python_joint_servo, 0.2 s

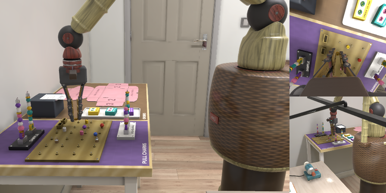R joints 9 41 30 66 1 41 75, 710 -105 47, 0 1 -100, -100 -9 0, 12. Torso joints 269. Base. Camera 661 808 368, -22 -94 -27, -97 22 1
arm.servo_j([0.156, 0.722, 0.531, 1.160, 0.010, 0.718, 1.318])
arm.gripper.move(0.012)
torso.move(0.269)
base.move(0.000, 0.000, 0.000)

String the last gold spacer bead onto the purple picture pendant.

arm.servo_j([0.141, 0.606, 0.556, 1.260, 0.011, 0.716, 1.209])
arm.gripper.move(0.009)
